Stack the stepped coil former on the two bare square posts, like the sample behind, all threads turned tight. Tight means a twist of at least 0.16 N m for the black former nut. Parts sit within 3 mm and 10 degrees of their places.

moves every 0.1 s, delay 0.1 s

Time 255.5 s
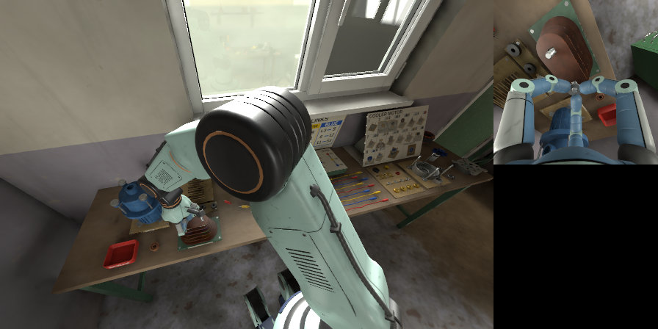C546 R444648318500600500429500430017t500482632i512508632m486509633e503529288 E474546

R500506500
R500507500
R500506500
R500504500
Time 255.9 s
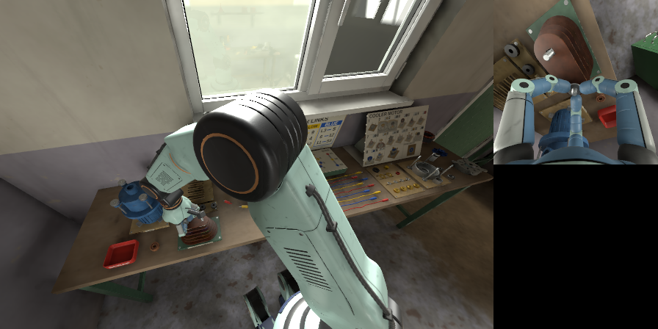C546 R444650318500600500429500430017t500482632i512508632m486509633e502530289 E474546

hold
R500501500
hold
hold
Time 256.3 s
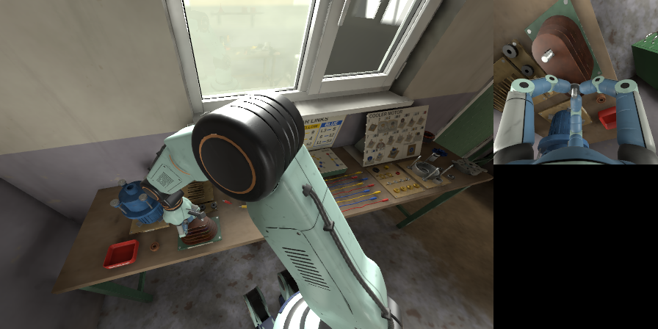C546 R444651318500600500429500430017t500482632i512508632m486509633e502530289 E474546

Rt500501500i498500499m501499500
Ri499500500
Rt500499500i501501500m499501500
Rt500496500i503502500m497502500
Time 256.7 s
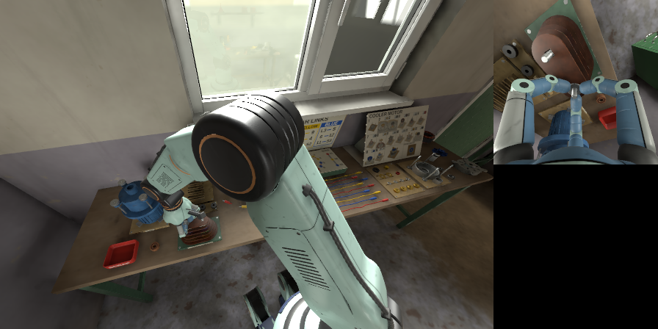C546 R444651318500600500429500430017t500482632i512508632m486509633e502530289 E474546

Rt500494500i505503500m495503500
Rt500493500i509504500m492504500
hold
hold
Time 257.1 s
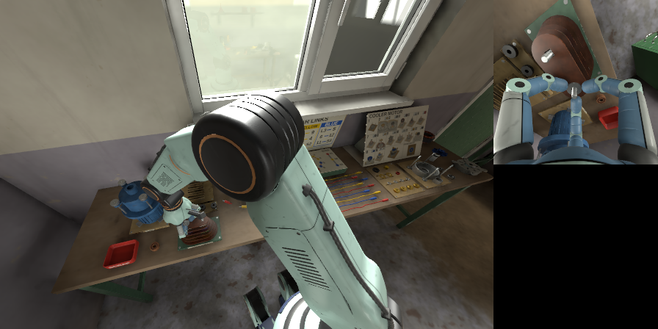C546 R444651318500600500429500430027t500477632i517511632m482511632e502530289 E474546

hold
hold
hold
hold
R500493502
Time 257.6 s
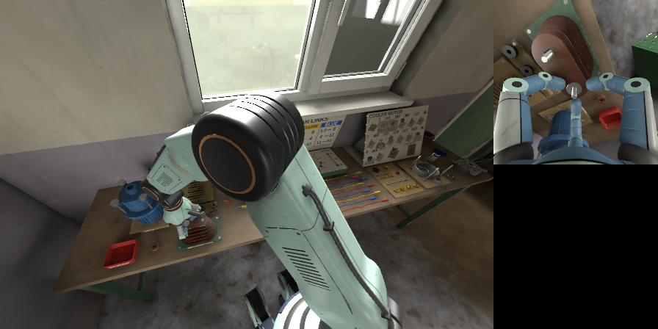C546 R444651318500600500429500430035t500474632i522513632m478513632e502530289 E474546

R500485505500498500500
R499480515500494500500
R496480527500490500500
R495491538500486500500
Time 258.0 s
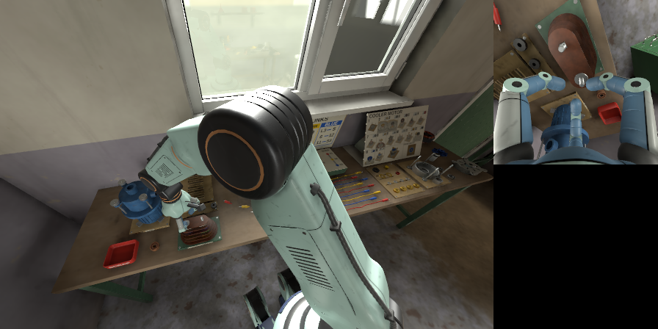C546 R443645323500600500433500426036t500474632i522513632m478513632e504529289 E474546

R494507542500483500500
R494525538501482500500
R495538529501482500500
R497543521501483500500
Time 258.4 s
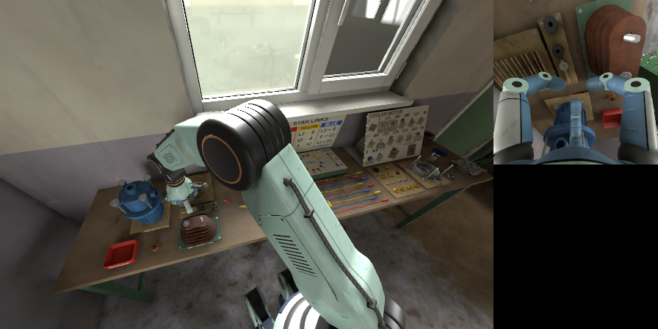C546 R440651339500600499454500411036t500474632i522513632m478513632e500536296 E474546

R498541516501485500500
R499530510501490500500
R499518505501495501500
R500509501
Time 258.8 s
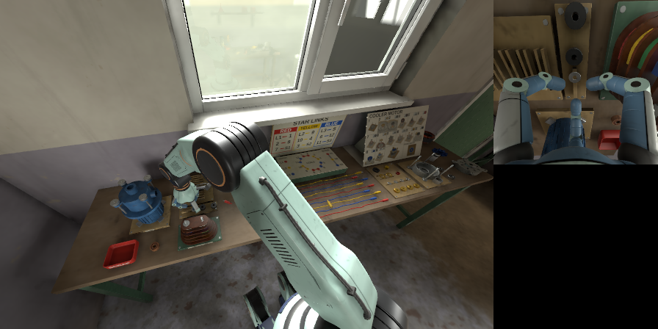C546 R440666345501600500472500404036t500474632i522513632m478513632e494548304 E474546

R500503500500499500500
hold
hold
R500500500
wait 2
R500504500
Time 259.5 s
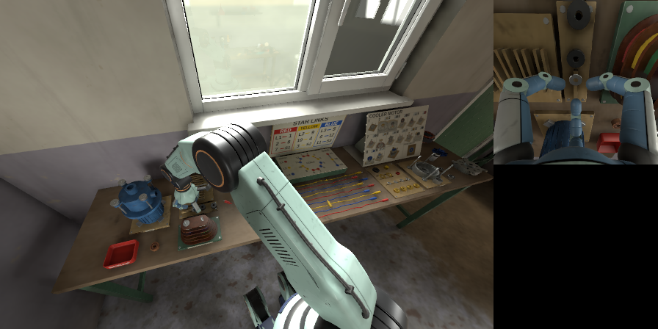C546 R440667346500600500473500404036t500474632i522513632m478513632e494549305 E474546

R500507500
R500510500
R500511500
R499511500
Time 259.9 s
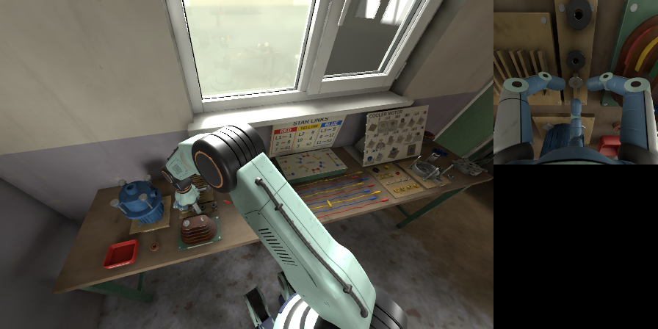C546 R440670346500600500473500404036t500474632i522513632m478513632e493551305 E474546

R499510500
R500507500
R500504501
R500502500
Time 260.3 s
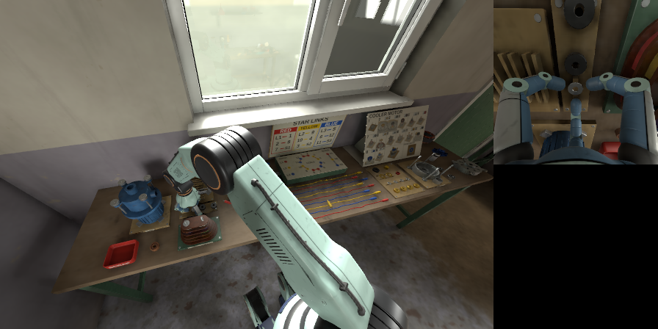C546 R440674345500600500473500404036t500474632i522513632m478513632e492553306 E474546

Ri500500501
hold
Rt500506500i496498500m503498501
Rt500505500
Ri496497500m503498501
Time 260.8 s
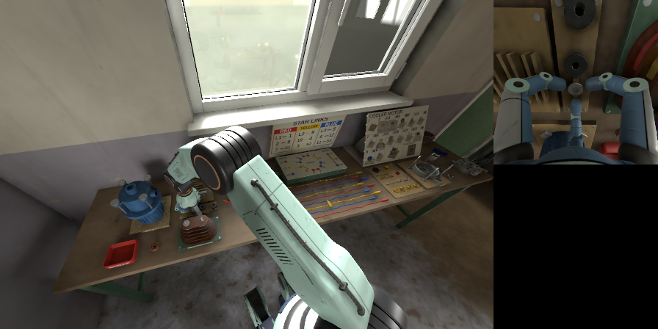C546 R439674346500600500473500404032t500477632i521512633m479512632e492553306 E474546

Rt500503500i496498500m503498501
Ri496498501m503498501
Rt500503500i496498500m503498501
Rt500503500i496497500m504498501
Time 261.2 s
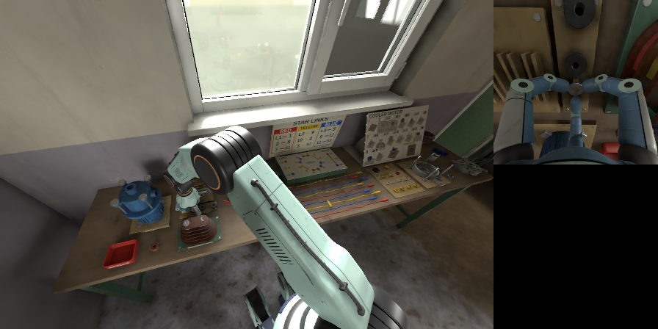C546 R439674346500600500473500404023t500481632i516509633m483510632e492553306 E474546

Rt500503501i495497500m504498501
Rt500504501m504498501
Rt500499500i499499499m500499500
Rt500501498i496498497m503498498
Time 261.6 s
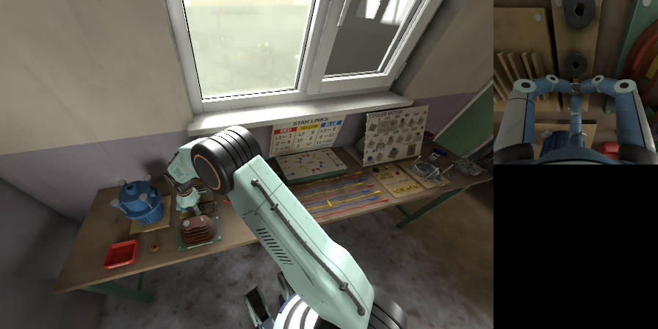C546 R439674346500600500473500404017t500483634i513508634m485509633e492553306 E474546

Rt500502497i495497496m504497496
Ri496498497
Rm504498498
hold
Ri497497498
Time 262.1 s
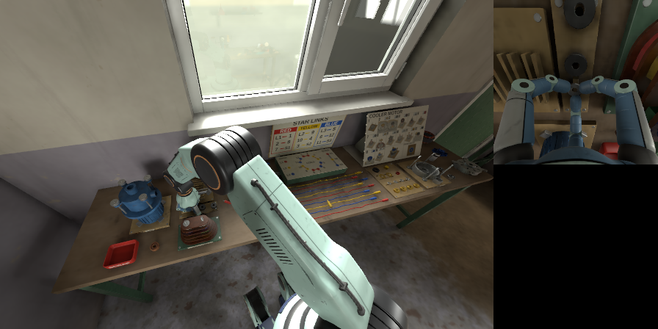C546 R439674346500600500473500404017t500483632i512508632m486508632e492553306 E474546

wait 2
R501499500
R501495500
R501484498
R503473496
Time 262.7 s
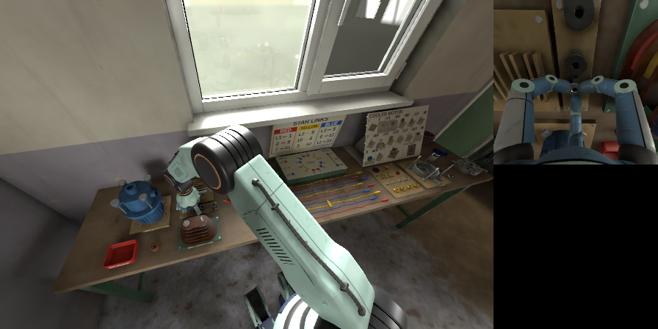C546 R440673345500600500473500404017t500482632i512507632m486508632e492553306 E474546

R506462493
R509456489
R514456482
R519461477
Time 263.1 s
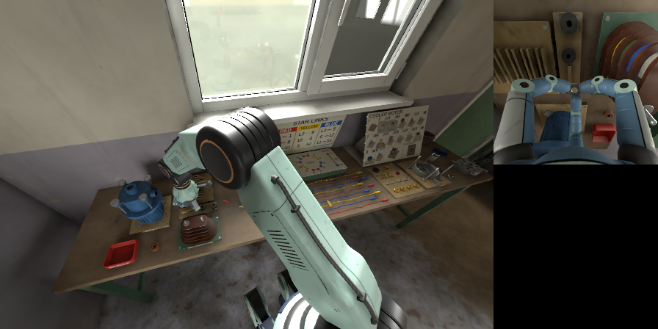C546 R443656341500600500473500404017t500482632i512507632m486508632e498542301 E474546

R524467471
R526473467
R524484468i498497498m503497497
R521494473
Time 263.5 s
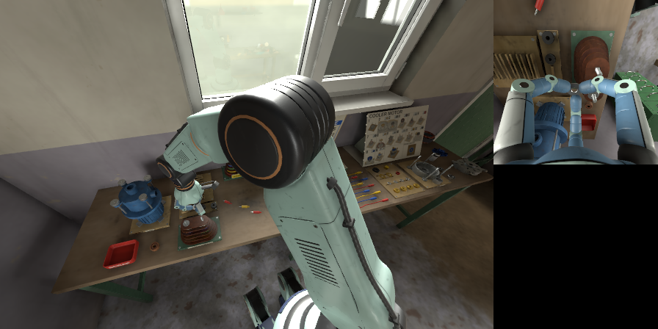C546 R453642329500600501473500404017t500482632i512507632m486508632e509527291 E474546

R514502483
R507506491
R502506497
hold
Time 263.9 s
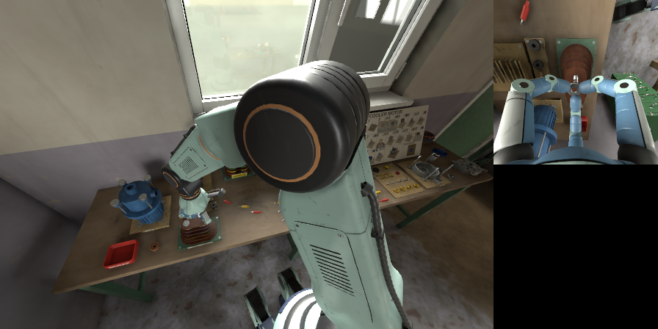C546 R459643322500600500473500404017t500482632i512507632m486508632e514522286 E474546

R500501500
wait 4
R500503500
R499505499
R499507499
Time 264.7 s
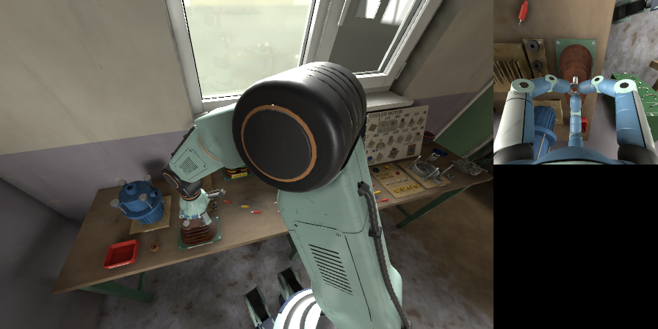C546 R459644322500600500473500404017t500482632i512507632m486508632e513523287 E474546

R499507499
R500507499i499497499m503497498
R500506500
R500504500
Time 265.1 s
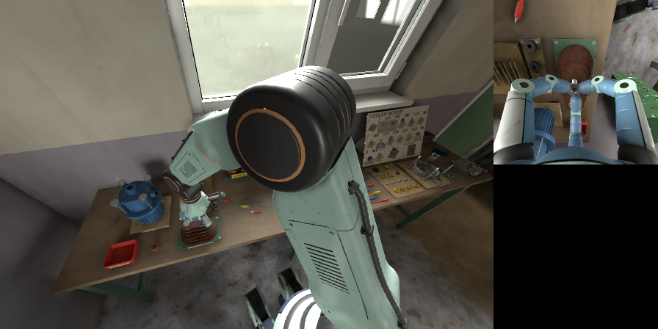C546 R458647321500600500473500404017t500482632i512507632m486508632e512524287 E474546

R500503500
R500502500
hold
hold
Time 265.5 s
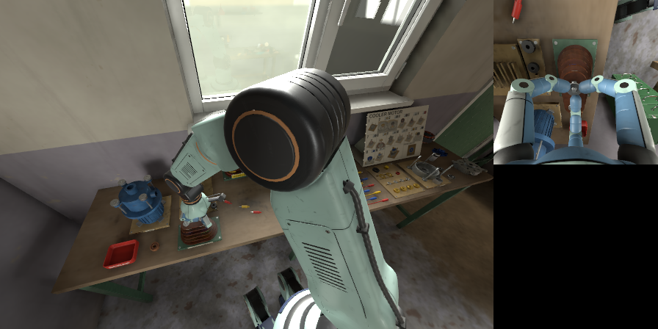C546 R458648321500600500473500404017t500482632i513507632m486508632e511524288 E474546

R500501500
R500503500
R500506500500500499500
R500507500
R500506500
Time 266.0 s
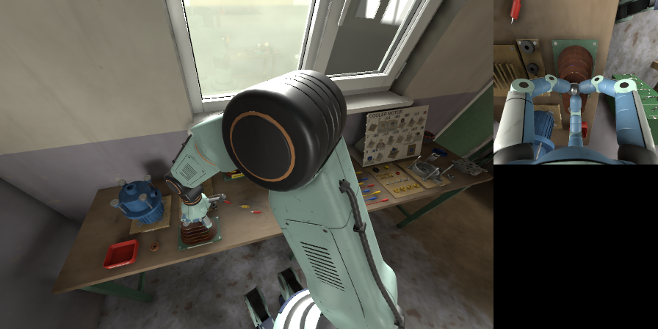C546 R458650321501600500473500404017t500482632i513507632m486508632e510525289 E474546

R500505500
hold
hold
hold
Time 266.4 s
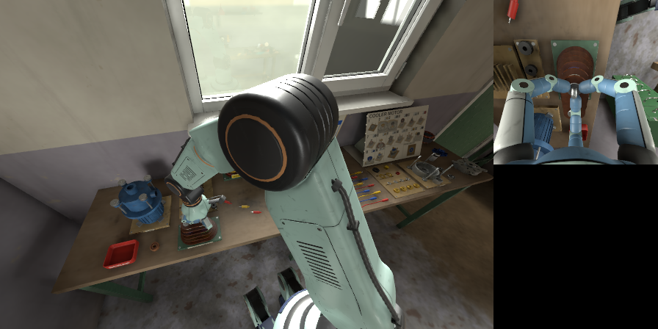C546 R458651322501600500473500404017t500482632i513507632m486508632e509526289 E474546

Ri499498500m502497499
Rt500501500i500499500m501499500
Rt500499500i501501500m499501500
Rt500496500i503502500m497502500
Rt500494500i506504500m495503500
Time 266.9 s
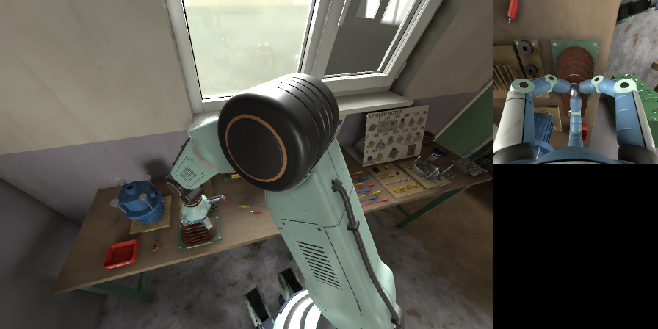C546 R458651322501600500473500404017t500482632i513507632m486508632e509526289 E474546

Rt500490501i511506500m491505500
Rt500491502i511507501m491505501
Rt500492501i510506501m492505501
Ri505503501m493504502
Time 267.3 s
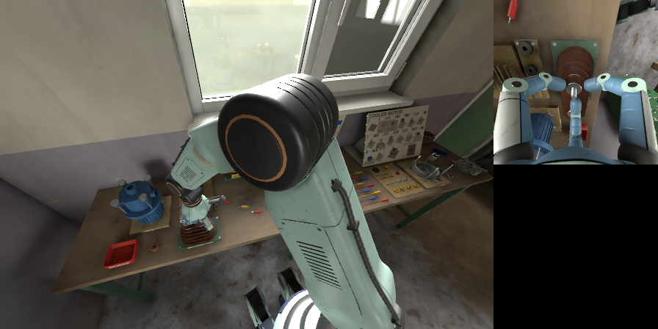C546 R458651321501600500473500404033t500474632i521512632m480512631e509526289 E474546

Rt500498500i499500500m497501501
Rt500502500i497498500m499500501
hold
Rt500502500i498499500
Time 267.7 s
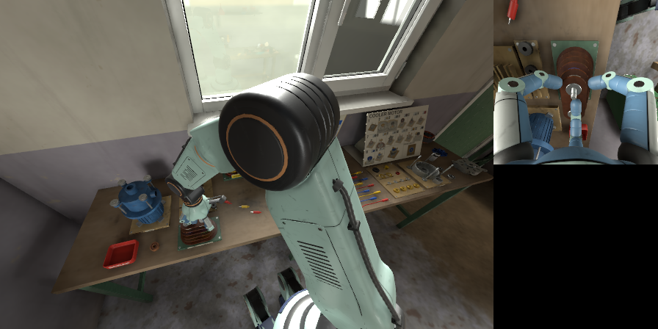C546 R458652321501600500473500404039t500470633i524514632m479513631e509526289 E474546

Rt500503499i498499499m501499500
Rt500506498i494496497m505496498
Rt500509496i490494494m509494495
Rt500502500i501501501m497502501
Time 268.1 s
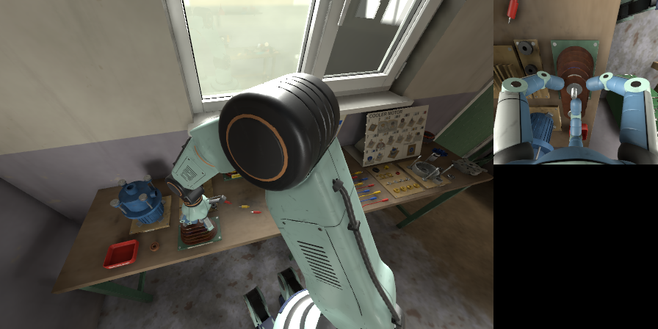C546 R458652322500600500473500404034t500473632i521512631m481511631e510526289 E474546

hold
Rm493504504
R500499499
R500494499m496502502
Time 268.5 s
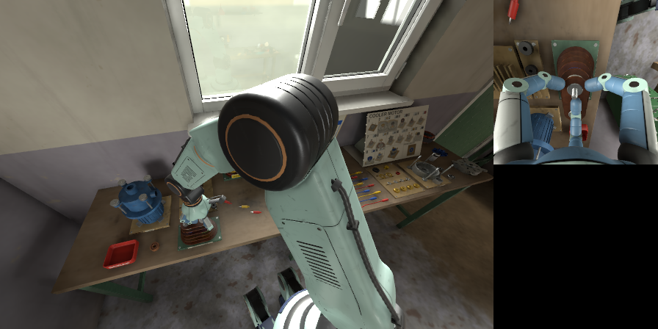C546 R458652322501600500473500404033t500473633i521512631m481512631e509526289 E474546

R500488499
R500480500
R500476500m500500499
R500479500m501500499
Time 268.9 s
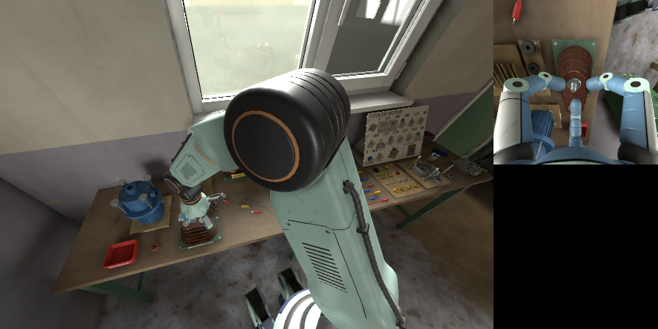C546 R458646321501600500473500404036t500475632i522513632m477513633e512524287 E474546

R500486500m501499500
R500493500500500500500
hold
hold
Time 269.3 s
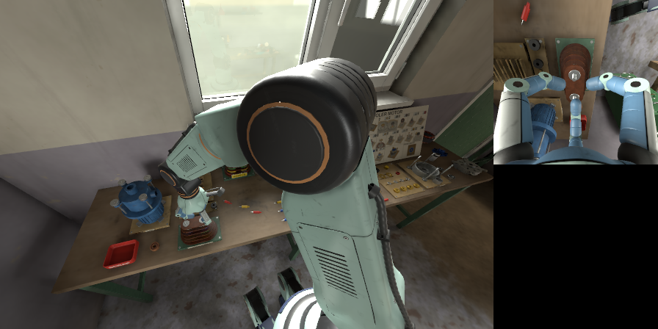C546 R458640321501600500473500404035t500475632i522513632m478513633e515521285 E474546

hold
Rt500497503i503501503m497502503
Rt500485511i514508512m486508511
Rt500463516i532518516m468519516
Rt500456512i542524511m458524511
Rt500464504i532518504m468518504
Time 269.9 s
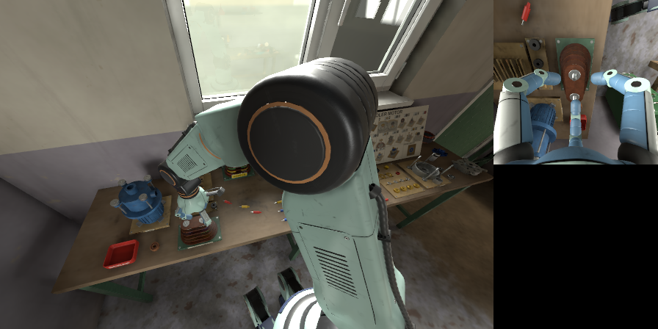C546 R458640321501600500473500404066t500459644i536520644m465520644e515521285 E474546

Rt500479498m483510498
Rt500488498i509505498m491505498
hold
hold
